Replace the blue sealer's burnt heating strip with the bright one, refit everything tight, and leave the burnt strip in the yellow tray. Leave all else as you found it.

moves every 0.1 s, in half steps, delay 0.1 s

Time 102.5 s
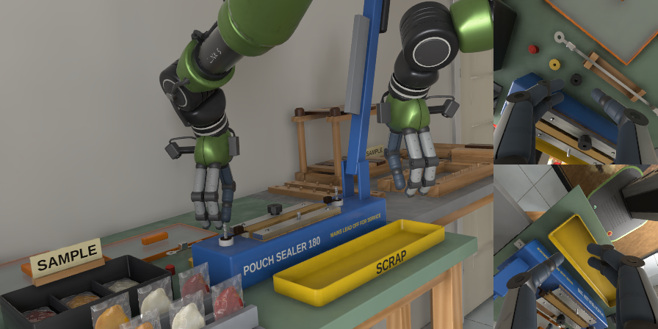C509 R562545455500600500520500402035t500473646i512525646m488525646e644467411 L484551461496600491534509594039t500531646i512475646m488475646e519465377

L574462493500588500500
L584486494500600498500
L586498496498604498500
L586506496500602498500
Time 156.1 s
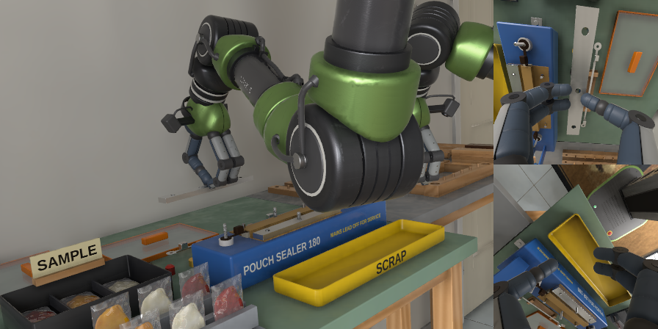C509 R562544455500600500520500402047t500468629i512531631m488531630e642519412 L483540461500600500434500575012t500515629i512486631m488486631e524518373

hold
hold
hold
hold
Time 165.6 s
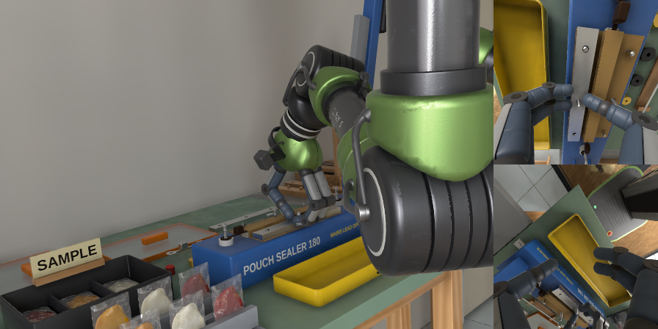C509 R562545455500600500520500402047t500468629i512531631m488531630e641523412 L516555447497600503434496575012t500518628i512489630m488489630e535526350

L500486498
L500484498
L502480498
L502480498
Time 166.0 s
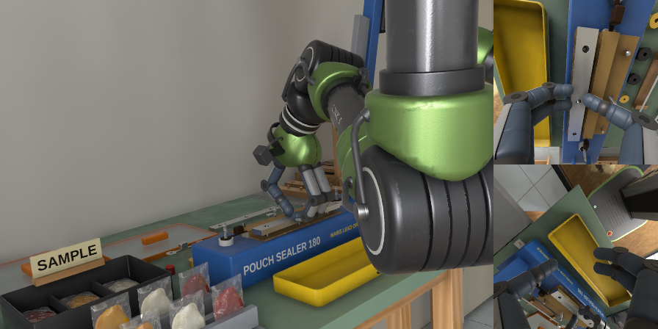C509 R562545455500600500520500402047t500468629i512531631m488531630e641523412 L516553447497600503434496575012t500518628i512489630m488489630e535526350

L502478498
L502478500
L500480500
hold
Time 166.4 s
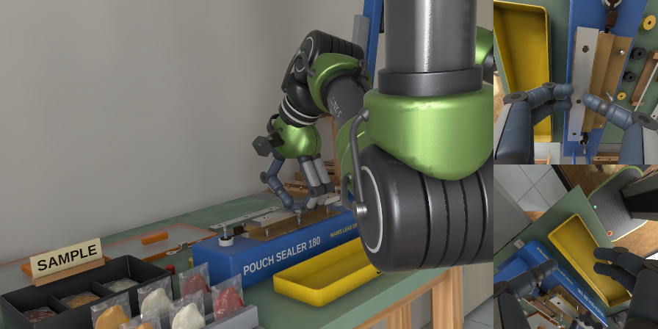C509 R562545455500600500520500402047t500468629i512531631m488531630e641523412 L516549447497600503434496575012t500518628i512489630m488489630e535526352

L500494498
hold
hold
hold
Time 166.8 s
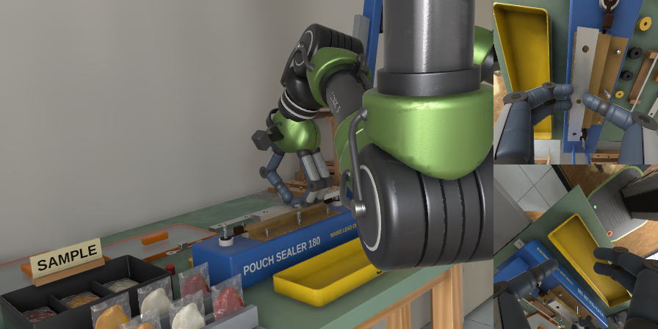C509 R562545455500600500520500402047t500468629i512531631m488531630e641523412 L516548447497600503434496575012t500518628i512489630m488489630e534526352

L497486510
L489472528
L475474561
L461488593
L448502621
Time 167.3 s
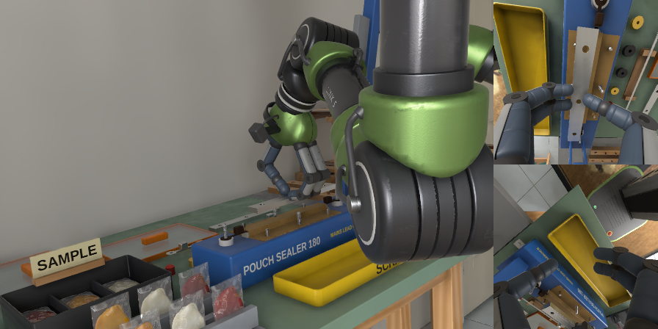C509 R562545455500600500520500402047t500468629i512531631m488531630e641523412 L514545451497600503434496575012t500518628i512489630m488489630e534526357

L442508636
L439510642
L437508645
L437508645
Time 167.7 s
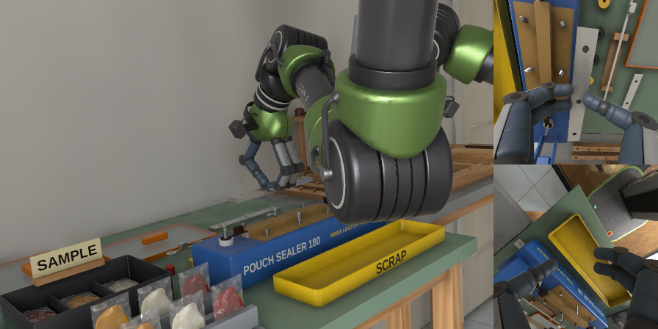C509 R562545455500600500520500402047t500468629i512531631m488531630e641523412 L506545470497600502434497575012t500518628i512489630m488489630e531522376

L437510647
L439510646
L439512644
L442524638
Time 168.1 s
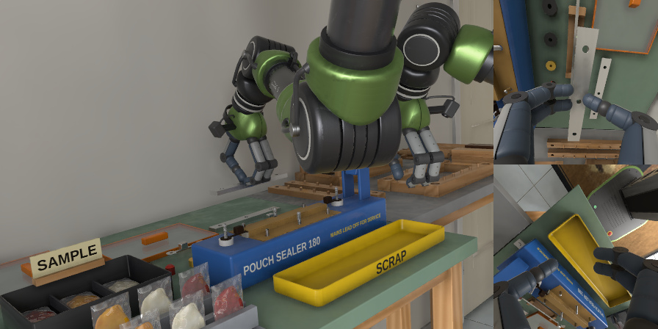C509 R562545455500600500520500402047t500468629i512531631m488531630e641523412 L496547493497600502434497575012t500518628i512489630m488489630e525512396

L447544625
L462574587
L480598547
L492600515e491470529
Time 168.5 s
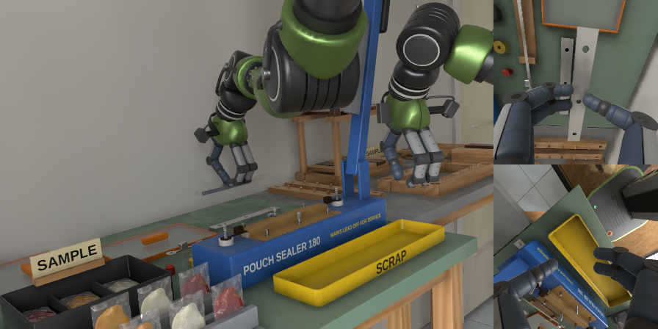C509 R562545455500600500520500402047t500468629i512531631m488531630e641523412 L488552513497600502434497575012t500518628i512489630m488489630e520496414

L500588502
L502562498
L502542498
hold
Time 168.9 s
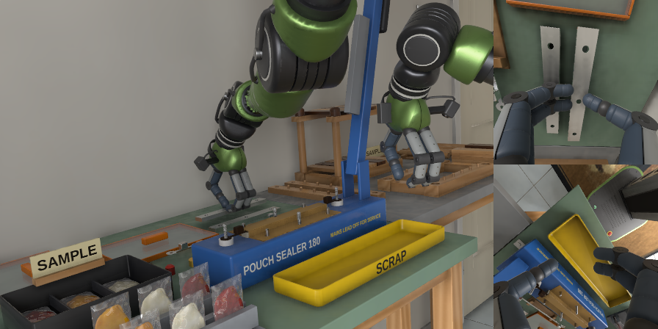C509 R562545455500600500520500402047t500468629i512531631m488531630e641524412 L487566515497600502434496575012t500518628i512489630m488489630e519491419

hold
hold
hold
hold
L500504498t500492496i500506497m500506497
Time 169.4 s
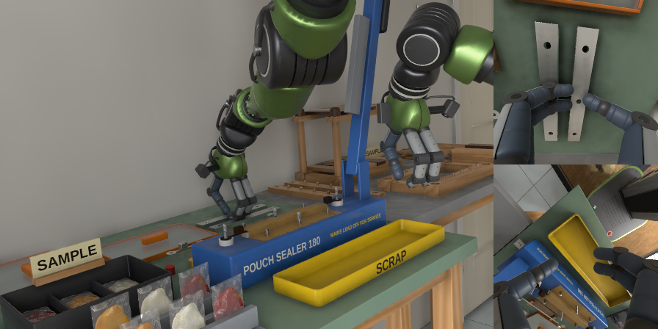C509 R562545455500600500520500402047t500468629i512531631m488531630e641524412 L487569515497600503434496575012t500518628i512489630m488489630e518490420

Lt500499500i500501500m500501500
Lt500502500i500498500m500498500
Lt500503500i500497500m500497500
Lt500504500i500496500m500496500
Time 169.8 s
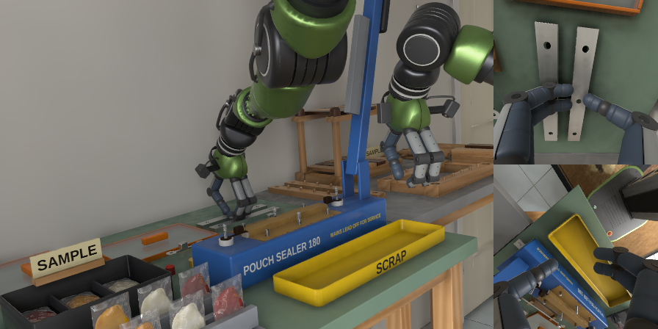C509 R562545455500600500520500402047t500468629i512531631m488531630e641524412 L487569515497600503434496575013t500518628i512489630m488489630e518490420

hold
Lt500501500
Lt500498500m500498501
L500490498t500497500
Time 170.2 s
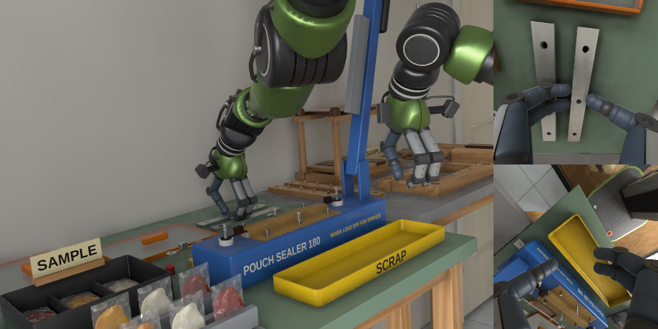C509 R562545455500600500520500402047t500468629i512531631m488531630e641524412 L487569515497600503434496575020t500522628i512485630m488485630e518490420

L500470498t500497500i500499500
L500440498i500498500m500498500
L500410498t500500501i500496500m500496500
L500392486t500501501m500497500
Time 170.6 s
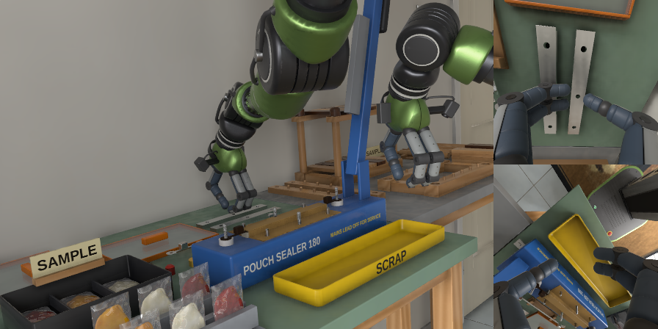C509 R562545455500600500520500402047t500468629i512531631m488531630e641524412 L487564516497600503433496575018t500519628i512484630m488484631e519492418

L498386466
L496402434
L492430400
L490458372
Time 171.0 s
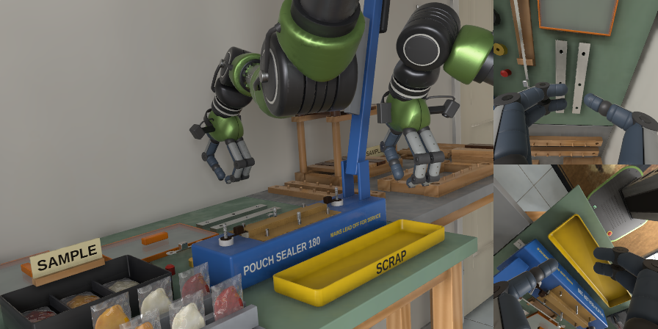C509 R562545455500600500520500402047t500468629i512531631m488531630e641524412 L486547510497600503434495575021t500520629i512481630m488481631e520498412

L488474356
L488482354
L489484358
L488486372
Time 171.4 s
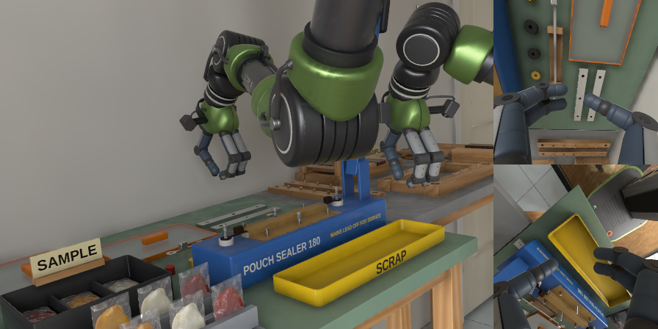C509 R562545455500600500520500402047t500468629i512531631m488531630e641524412 L485543492497600504434495575022t500520629i512481630m488481631e521512396

L491490394
L493494422
L496498454
hold
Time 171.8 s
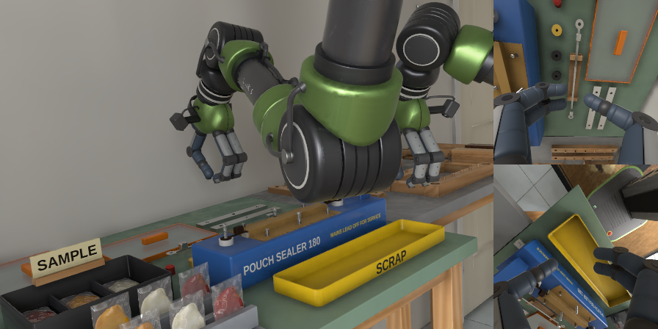C509 R562545455500600500520500402047t500468629i512531631m488531630e641524412 L483540474497600504434495575022t500520629i512481630m488481631e523519383

hold
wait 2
Lt500503503i500498503m500498502
Lt500515512i500487511m500486511
Lt500535518i500467517m500466517
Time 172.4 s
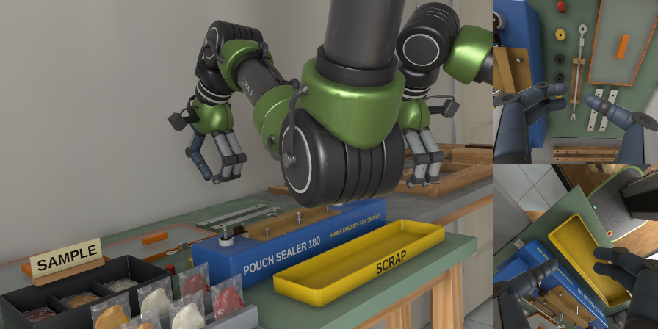C509 R562545455500600500520500402047t500468629i512531631m488531630e641524412 L483540472497600503434496575024t500521631i512480632m488480632e523519382

Lt500547514i500457514m500457514
Lt500540505i500461506m500462506
Lt500524499
Lt500511498i500486498m500486498
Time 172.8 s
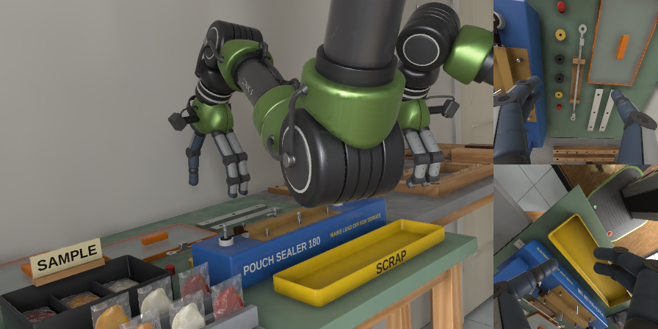C509 R562545455500600500520500402047t500468629i512531631m488531630e641524412 L483541472497600503434496575115t500568647i512436648m488436648e523519382

hold
hold
R488498499500496500500 L500500486502496498500t500491500i500510500m500509500
R472494501500492500500 L501500474502490498500t500488500i500512500m500512500
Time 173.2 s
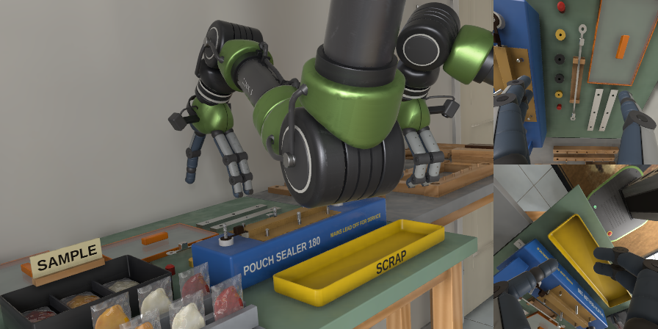C509 R562545455500600500520500402047t500468629i512531631m488531630e641524412 L483540472497600503434496575126t500575645i512426646m488427647e523519382

R452488504500486500500 L501500460501484494500t500489500i500512500m500511500
R436486506500480500500 L500502448499480494500t500490499i500511499m500510499
R421484510500474500500 L500500436499474490500t500489500i500511500m500511500
R407486511500470500500 L499500426501470490500t500489500i500512500m500511500
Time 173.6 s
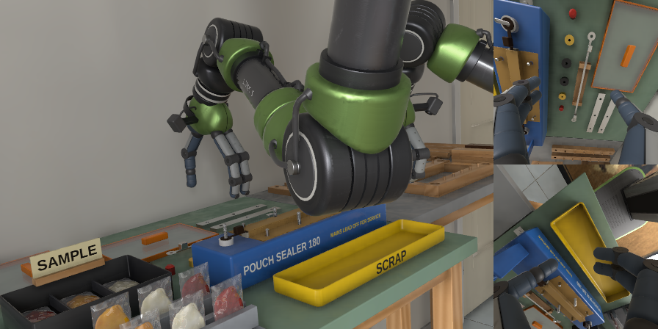C509 R555543456500600500528500404047t500468629i512531631m488531630e635525414 L483540466500600503428497569102t500561646i512442647m488442647e523521379

R399490512500468502500 L500500417501466488500t500488500i500512500m500512500
R395494513500466502500 L501500411503464488500t500489500i500512500m500512500
R393498513500466502500 L501500409503462488500t500489500i500512500m500511500
R393500513500466502500 L503500407503462488500t500488500i500512500m500512500
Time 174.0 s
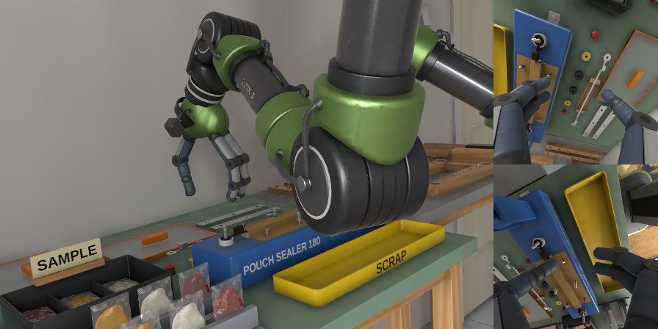C509 R539541458500600500544500410047t500468629i512531631m488531630e621527419 L483540454505600505417502555074t500547646i512456647m488456647e525523371

R393502513500466502500 L501500409503464490500t500488500i500512500m500512500
R395504513500466502500 L501500413503466490500t500488500i500512500m500512500
R409514511500470502500 L500500421503468490500t500488500i500512500m500512500
R427524509500476500500 L501500429503472492500t500488500i500512500m500512500
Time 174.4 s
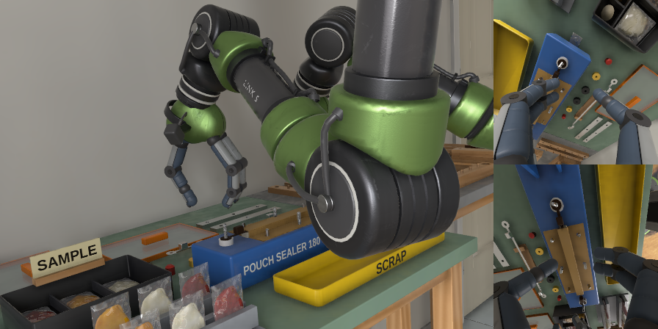C509 R522542460500600500559500420047t500468629i512531631m488531630e608526423 L484540440510599508408506538047t500533646i512470647m488469647e528525362

R454536506500484500500 L501500441503476492500t500494500i500501500m500504500
R476540503 L502500453501480494500t500492498i500506499m500506499
R492532501 L502500469t500496500i500504500m500504500
Lt500493498i500506499m500506499
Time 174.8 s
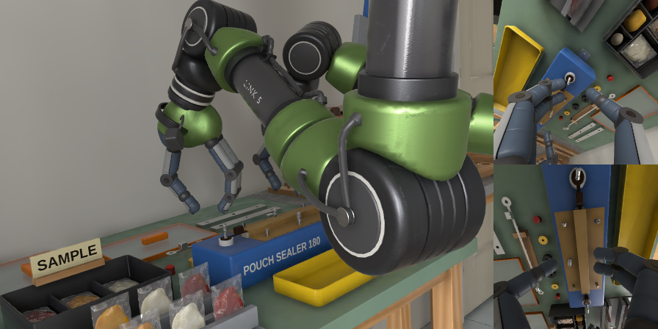C509 R515546461501600500566499425047t500468629i512531631m488531630e602525425 L483540432513598512404510526029t500523645i512477646m488477647e530526355

L503500494500498500500t500485495i500512496m500512496
L502500498t500497499i500502499m500503499
Lt500491497i500508498m500508498
R502502498 Lt500507503i500495502m500495502
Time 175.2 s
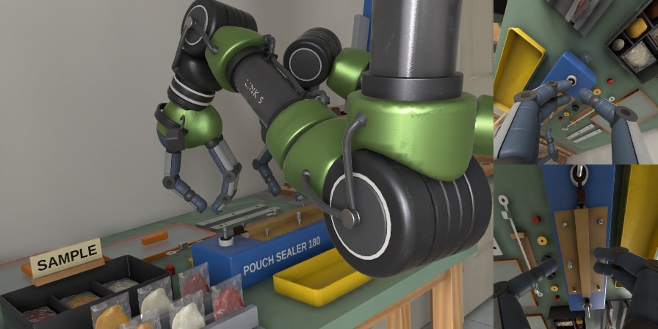C509 R514548461500600500566500425047t500468629i512531631m488531630e603525424 L484540430513598512403510524011t500514643i512485644m488486644e531526354

Li500496502
Lm500494502
hold
hold
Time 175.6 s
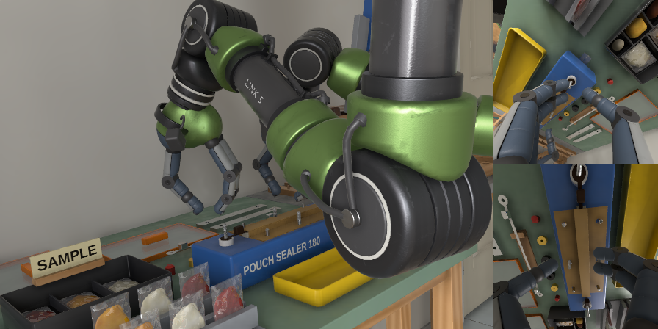C509 R515548461500600500566500425047t500468629i512531631m488531630e603526424 L484540430513598512403510524021t500519645i512482646m488481646e531526354

hold
R502520500
R502536500
R502546500
R502544500
R502536500
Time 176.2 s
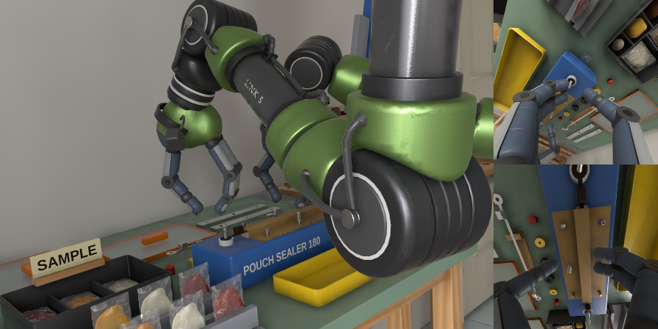C509 R515552461500600500566499425047t500468629i512531631m488531630e604526424 L484540430513598512403510524021t500519645i512482646m488481646e531526354

R502526500
R502516500
hold
hold
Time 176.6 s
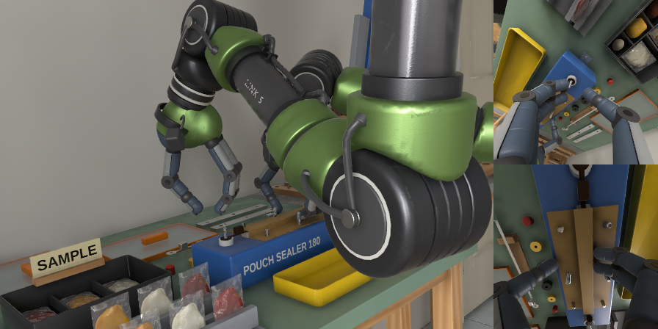C509 R515556461500600500566500425047t500468629i512531630m488531630e605526424 L484539430513598512403510524021t500519645i512482646m488481646e531526354

hold
Rt500505500i500495500m500495500
hold
L502500500
Rt500505500i500501500m500501500
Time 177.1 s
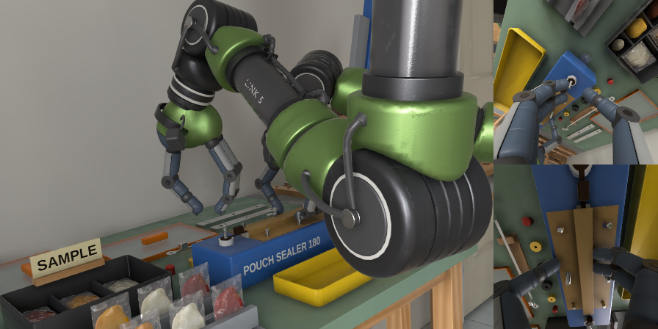C509 R515556461500600500566500425041t500471629i512529630m488529630e605526424 L484540430513598512403510524021t500519645i512482646m488481646e531526354

Rt500505500
Rt500502499i500498500m500498500
Rt500505498i500494499m500494499
Rt500508496i500490498m500490498
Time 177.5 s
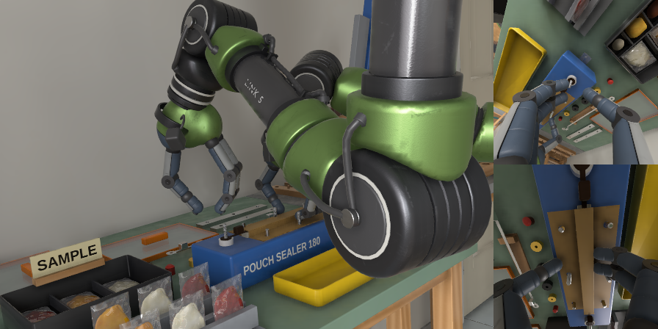C509 R515556461500600500566500425040t500473629i512530630m488530630e605526424 L484539430513598512403510524021t500519645i512482646m488481646e531526354

Rt500509496
Rt500510496
hold
hold
R502502500
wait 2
R500500500
hold
R500498498
R502496498
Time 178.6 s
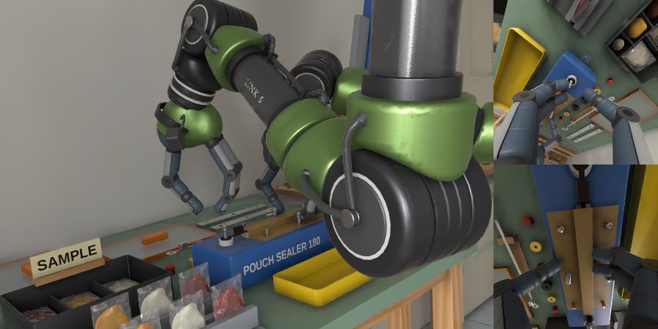C509 R515556461500600500566500425039t500473629i512528630m488528630e605526424 L484539430513598512403510524021t500519645i512482646m488481646e531526354

R502494500
R502492500
R502490500
R500486500
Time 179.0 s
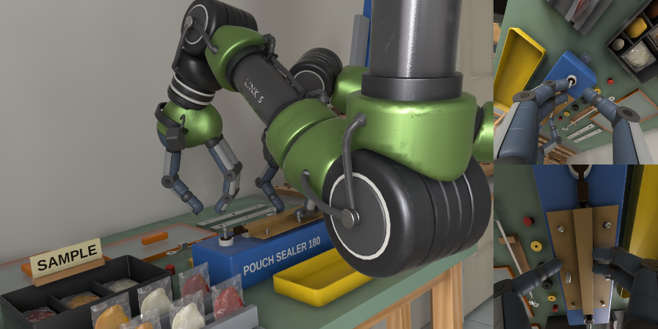C509 R515555461500600500566500425039t500472629i512528630m488528630e605526424 L484539430513598512403510524021t500519645i512482646m488481646e531526354

R500482500
R500480500
R500476500
R502478498
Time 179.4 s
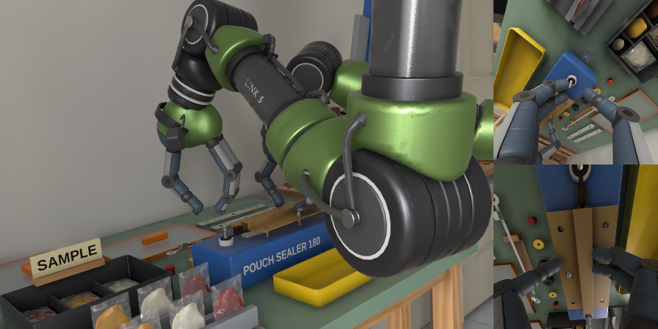C509 R515552461500600500566500425039t500472629i512528630m488528630e604526424 L484539430513598512403510524021t500519645i512482646m488481646e531526354

R502480498
R502484498
hold
R502496500
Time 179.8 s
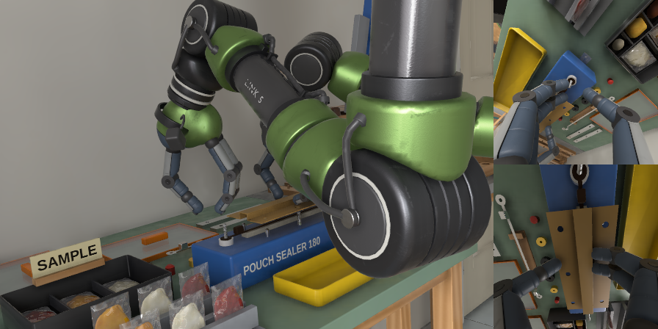C509 R515549461500600500566500425039t500472630i512528630m488528630e603526424 L484539430513598512403510524021t500519645i512482646m488481646e531526354

hold
hold
hold
R502488498 L504502501
R506474499 L509504505
